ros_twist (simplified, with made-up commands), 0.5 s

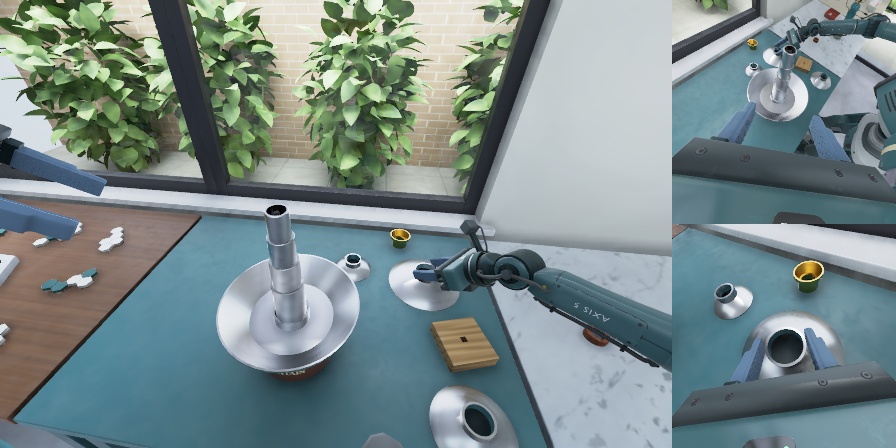R 613 -135 51, 55 56 -62, 71 -70 1, 56. L 318 312 374, 36 -69 -63, -89 -46 0, 76. Base. Head 8 36. Camera 116 13 525, 80 12 -59, 14 -99 0

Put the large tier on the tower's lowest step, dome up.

right_twist: {linear: {x: -0.014, y: 0.025, z: 0.117}, angular: {x: 0.00, y: 0.00, z: 0.12}}
right_gripper: {position: 0.046}
left_twist: {linear: {x: 0.000, y: 0.000, z: 0.000}, angular: {x: 0.00, y: 0.00, z: 0.00}}
left_gripper: {position: 0.076}
cmd_vel: {linear: {x: 0.000, y: 0.000}, angular: {z: 0.000}}
head: {pan: 0.00, tilt: 0.00}
